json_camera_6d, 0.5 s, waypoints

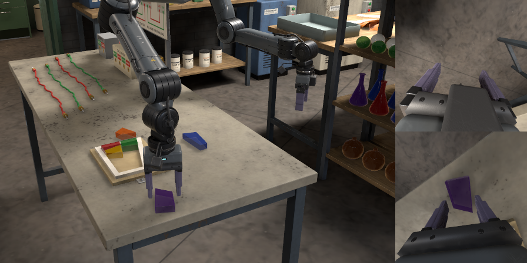R -87 154 1180, 1 90 43, -99 6 -10, 63. L 408 -113 1781, 1 90 43, -36 40 -84, 94. Base. Camera 674, -1 -90 -43
{"right": {"position": [-0.087, 0.154, 1.180], "rotation": [0.120, 0.424, -0.898, -0.993, 0.064, -0.102], "gripper": 0.063}, "left": {"position": [0.408, -0.113, 1.781], "rotation": [0.933, 0.146, -0.328, -0.359, 0.403, -0.842], "gripper": 0.094}, "base": [0.000, 0.000, 0.000]}

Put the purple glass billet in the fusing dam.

{"right": {"position": [-0.088, 0.158, 1.181], "rotation": [0.122, 0.421, -0.899, -0.992, 0.065, -0.105], "gripper": 0.023}, "left": {"position": [0.408, -0.113, 1.781], "rotation": [0.933, 0.146, -0.328, -0.359, 0.402, -0.842], "gripper": 0.094}, "base": [0.000, 0.000, 0.000]}
